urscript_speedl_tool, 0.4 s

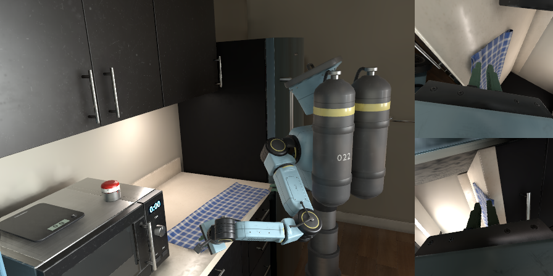R 308 743 1644, -82 28 51, 23 96 -15, 14. L -63 708 1108, -40 62 67, -34 -78 52, 14. Camera 1678, -2 26 97, 100 7 0

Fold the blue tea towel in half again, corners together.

speedl(in_tool([-0.005, 0.032, -0.015, 0.14, 0.07, 0.01]), a=5) # right
rq_move(190) # right
speedl(in_tool([-0.034, 0.183, 0.075, 0.05, 0.16, -0.14]), a=5) # left
rq_move(216) # left
